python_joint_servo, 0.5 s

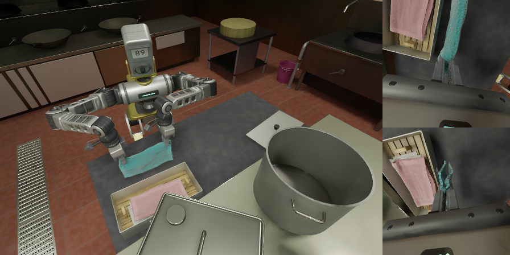R joints 111 44 -93 88 -72 97 -52, 481 -210 210, 3 10 -99, -99 -13 -4, 4. L joints 109 12 -88 81 -74 93 -13, 456 -11 211, 6 -8 -99, -99 -13 -5, 8. Torso joints 225. Base. Camera 1072 -129 892, -67 27 -69, 39 92 -1
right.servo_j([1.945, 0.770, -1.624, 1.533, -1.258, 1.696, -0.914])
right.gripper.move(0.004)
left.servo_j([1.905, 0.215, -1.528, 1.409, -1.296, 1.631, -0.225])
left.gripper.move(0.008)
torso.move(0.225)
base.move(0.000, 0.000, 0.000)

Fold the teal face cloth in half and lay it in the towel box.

right.servo_j([1.906, 0.614, -1.630, 1.177, -1.328, 1.676, -1.094])
right.gripper.move(0.000)
left.servo_j([1.882, 0.040, -1.551, 0.958, -1.360, 1.648, -0.533])
left.gripper.move(0.007)
